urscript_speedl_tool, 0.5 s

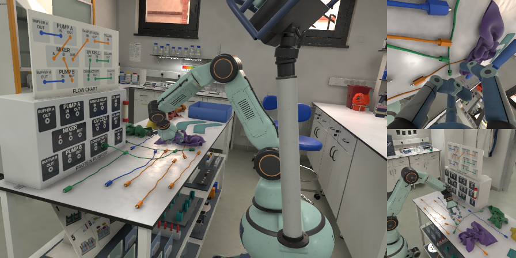R -68 397 1212, 29 73 62, 30 -68 67, 38, tips 0 28 103, 23 14 147, -23 13 147. Base. Camera 455, 2 25 97, 100 -8 0

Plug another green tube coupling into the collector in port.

speedl(in_tool([0.002, -0.012, 0.025, 0.01, -0.08, 0.09]), a=5)
rq_move(185)
set_thumb([0.000, 0.000, 0.000])
set_index([0.000, 0.000, 0.000])
set_middle([0.000, 0.000, 0.000])
set_base([0.000, 0.000, 0.000])
